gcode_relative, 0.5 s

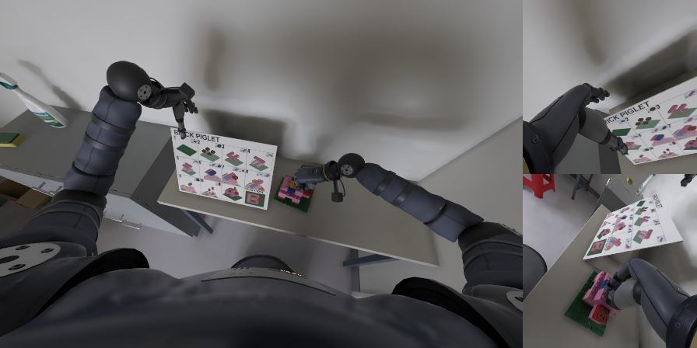R 435 -121 893, 0 1 -100, 24 97 1, 0, tips 16 46 120, 17 52 126, 5 39 119, -10 44 56, -22 42 50. L 535 282 1110, 0 0 -100, -100 0 0, 96, tips 15 12 123, 21 -106 124, 4 -106 125, -13 -107 122, -28 -104 102. Base. Camera 118 6 1508, 52 5 -85, 9 -100 0

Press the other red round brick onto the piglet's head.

T1 G91 G1 X-2.7 Y2.4 Z0.3 A0.3 B0.0 C0.0 S0.1
T1 M100 (thumb) 1.4 2.1 -0.2
T1 M100 (index) -1.1 -1.9 -1.0
T1 M100 (middle) -0.2 -0.8 -0.9
